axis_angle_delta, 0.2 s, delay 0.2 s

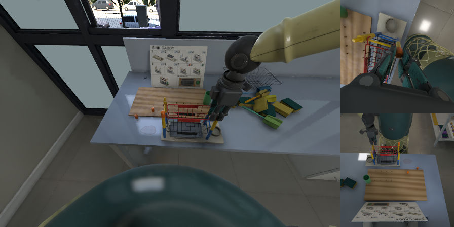R 449 -122 221, 0 0 -100, -99 -12 0, 18. Camera 126 12 575, 64 11 -76, 16 -99 0

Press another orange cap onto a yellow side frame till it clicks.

position: 0.0 0.0 -1.1; rotation: 0.97 -0.04 -0.23 0.1; gripper: 0.0
